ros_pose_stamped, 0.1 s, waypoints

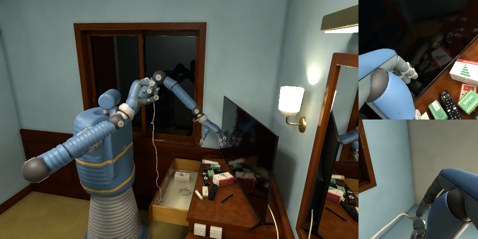R 469 -178 949, 74 67 6, -28 22 93, 0, tips 30 57 176, 33 91 178, 11 72 101, -19 69 90. L 780 341 402, 0 0 -100, -100 0 0, 154, tips 26 17 196, 37 -167 198, 7 -168 200, -22 -169 194. Camera 878 -1448 1195, -20 93 -31, 98 21 1
right_pose: {position: {x: 0.4689, y: -0.1783, z: 0.9490}, orientation: {x: 0.162, y: 0.666, z: 0.601, w: 0.411}}
right_gripper: {position: 0.0000}
right_thumb: {thumb_x: 0.0297, thumb_y: 0.0566, thumb_z: 0.1760}
right_index: {index_x: 0.0328, index_y: 0.0909, index_z: 0.1783}
right_middle: {middle_x: 0.0113, middle_y: 0.0718, middle_z: 0.1014}
right_ring: {ring_x: -0.0189, ring_y: 0.0688, ring_z: 0.0900}
left_pose: {position: {x: 0.7801, y: 0.3406, z: 0.4022}, orientation: {x: 0.707, y: -0.707, z: 0.000, w: 0.001}}
left_gripper: {position: 0.1536}
left_thumb: {thumb_x: 0.0264, thumb_y: 0.0173, thumb_z: 0.1964}
left_index: {index_x: 0.0371, index_y: -0.1671, index_z: 0.1985}
left_middle: {middle_x: 0.0071, middle_y: -0.1677, middle_z: 0.1996}
left_ring: {ring_x: -0.0221, ring_y: -0.1686, ring_z: 0.1937}

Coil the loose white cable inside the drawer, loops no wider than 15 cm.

right_pose: {position: {x: 0.5189, y: -0.2158, z: 0.8992}, orientation: {x: 0.220, y: 0.675, z: 0.596, w: 0.375}}
right_thumb: {thumb_x: 0.0305, thumb_y: 0.0607, thumb_z: 0.1745}
right_index: {index_x: 0.0338, index_y: 0.0875, index_z: 0.1771}
right_middle: {middle_x: 0.0113, middle_y: 0.0718, middle_z: 0.1013}
right_ring: {ring_x: -0.0189, ring_y: 0.0689, ring_z: 0.0899}
left_pose: {position: {x: 0.7804, y: 0.3411, z: 0.4019}, orientation: {x: 0.707, y: -0.707, z: 0.000, w: 0.000}}
